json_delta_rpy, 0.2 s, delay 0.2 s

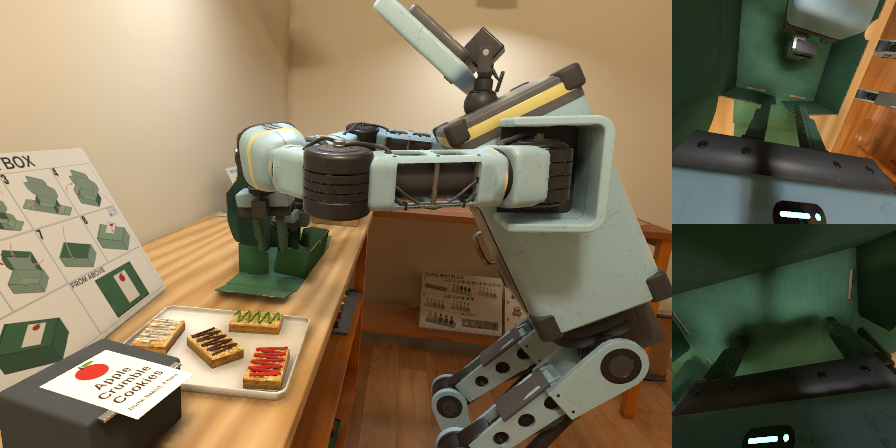R 539 -14 14, 1 0 -100, -1 -100 0, 109. L 542 123 75, -11 -17 -98, -99 3 11, 35. Base. Camera 287 994 326, 13 -97 -22, -99 -15 5

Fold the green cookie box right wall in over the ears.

{"right": {"position": {"x": 0.5, "y": -0.8, "z": 22.9}}, "left": {"grip": 0.29}}
